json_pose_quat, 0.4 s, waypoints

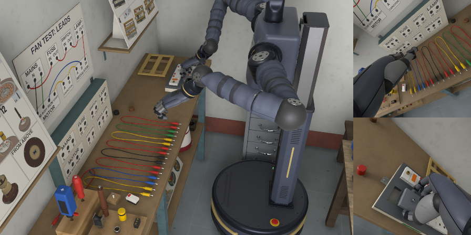R 426 -195 854, 2 -2 -100, 100 -6 2, 25, tips 15 19 124, 14 74 125, 7 45 63, -10 42 56, -22 42 51. L 380 390 1069, 0 0 -100, -100 0 0, 0, tips 64 -96 80, 23 -80 105, 5 -84 111, -13 -78 106, -31 -69 91. Base. Camera 137 1464 1947, 17 -76 -63, -98 -19 -3
{"right": {"position": [0.426, -0.195, 0.854], "rotation": [0.013, 0.727, 0.687, 0.000], "gripper": 0.025, "thumb": [0.015, 0.019, 0.124], "index": [0.014, 0.074, 0.125], "middle": [0.007, 0.045, 0.063], "ring": [-0.010, 0.042, 0.056], "little": [-0.022, 0.042, 0.051]}, "left": {"position": [0.380, 0.390, 1.069], "rotation": [0.000, 0.707, -0.707, 0.000], "gripper": 0.000, "thumb": [0.064, -0.096, 0.080], "index": [0.023, -0.080, 0.105], "middle": [0.005, -0.084, 0.111], "ring": [-0.013, -0.078, 0.106], "little": [-0.031, -0.069, 0.091]}, "base": [0.000, 0.000, 0.000]}

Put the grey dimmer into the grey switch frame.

{"right": {"position": [0.427, -0.195, 0.851], "rotation": [-0.004, 0.726, 0.687, -0.001], "gripper": 0.027, "thumb": [0.014, 0.017, 0.124], "index": [0.014, 0.075, 0.125], "ring": [-0.010, 0.043, 0.056], "little": [-0.021, 0.042, 0.051]}, "left": {"thumb": [0.065, -0.096, 0.079], "index": [0.023, -0.081, 0.105]}}
